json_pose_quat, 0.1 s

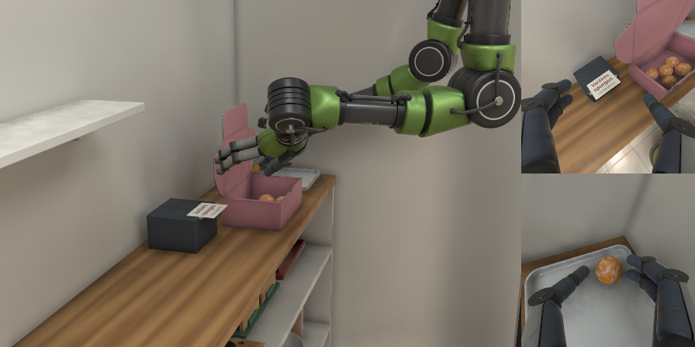R 647 -314 36, 68 -37 -63, -35 -92 16, 52, tips 0 -35 145, 12 34 147, -12 33 146. L 503 222 180, 72 -37 -59, -61 -74 -28, 101, tips 0 59 146, 12 -58 146, -12 -58 146. Base. Camera 124 1448 534, 26 -92 -28, -96 -27 -1
{"right": {"position": [0.647, -0.314, 0.036], "rotation": [0.150, 0.893, -0.131, 0.404], "gripper": 0.052, "thumb": [0.000, -0.035, 0.145], "index": [0.012, 0.034, 0.147], "middle": [-0.012, 0.033, 0.146]}, "left": {"position": [0.503, 0.222, 0.180], "rotation": [0.027, 0.817, -0.357, 0.452], "gripper": 0.101, "thumb": [0.000, 0.059, 0.146], "index": [0.012, -0.058, 0.146], "middle": [-0.012, -0.058, 0.146]}, "base": [0.000, 0.000, 0.000]}

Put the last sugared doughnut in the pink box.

{"right": {"position": [0.649, -0.315, 0.026], "rotation": [0.150, 0.893, -0.131, 0.403], "middle": [-0.012, 0.034, 0.146]}, "left": {"position": [0.502, 0.222, 0.180], "rotation": [0.027, 0.816, -0.357, 0.453], "thumb": [0.000, 0.060, 0.145]}}
